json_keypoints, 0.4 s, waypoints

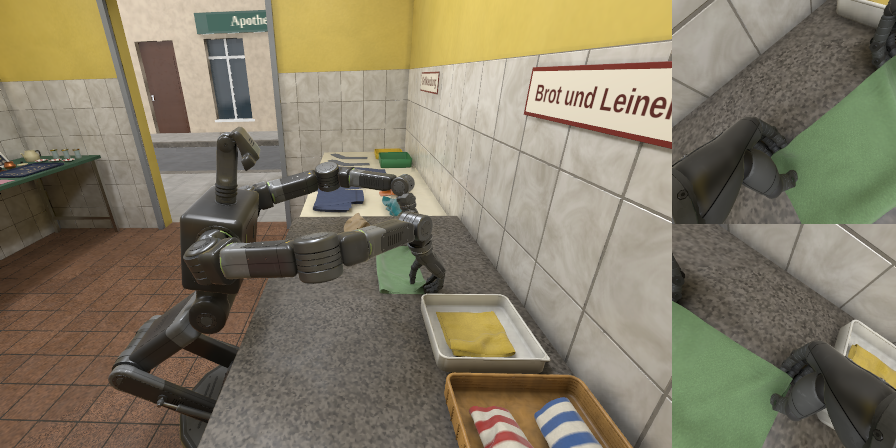R 643 -137 29, -29 19 -94, 95 -1 -30, 28, tips 15 25 124, 21 68 125, 4 68 125, -13 69 122, -28 71 109. L 662 100 29, -37 -9 -93, -91 25 34, 29, tips 15 -25 124, 21 -68 125, 4 -69 125, -12 -69 122, -27 -70 109. Base. Camera 381 -968 604, 1 91 -41, 100 -3 -3
{"right": {"points": [677.9, -159.5, 141.4, 619.9, -137.0, 36.0, 665.6, -137.3, 21.7], "thumb": [15.2, 25.3, 124.3], "index": [20.7, 68.1, 125.4], "middle": [4.1, 68.2, 125.4], "ring": [-12.8, 68.5, 122.1], "little": [-27.9, 71.1, 109.3]}, "left": {"points": [706.1, 111.3, 140.1, 639.8, 106.7, 37.2, 684.1, 94.2, 20.8], "thumb": [15.0, -24.7, 123.9], "index": [20.6, -68.2, 125.4], "middle": [3.8, -68.8, 125.1], "ring": [-12.3, -68.6, 121.9], "little": [-27.2, -70.5, 109.1]}, "base": [0.0, 0.0, 0.000]}

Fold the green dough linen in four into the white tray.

{"right": {"points": [704.0, -167.8, 151.2, 650.8, -144.3, 43.5, 697.4, -145.8, 31.0], "thumb": [14.7, 24.6, 124.8], "index": [20.5, 68.8, 126.0], "middle": [3.8, 67.9, 125.2], "ring": [-12.9, 68.6, 122.0], "little": [-27.8, 71.1, 109.2]}, "left": {"points": [731.5, 121.0, 149.5, 669.3, 115.8, 44.1, 714.4, 103.7, 29.5], "thumb": [15.0, -24.8, 123.9], "index": [20.6, -68.1, 125.4], "ring": [-13.0, -68.6, 121.8], "little": [-27.9, -70.8, 108.9]}, "base": [0.0, -0.1, 0.000]}
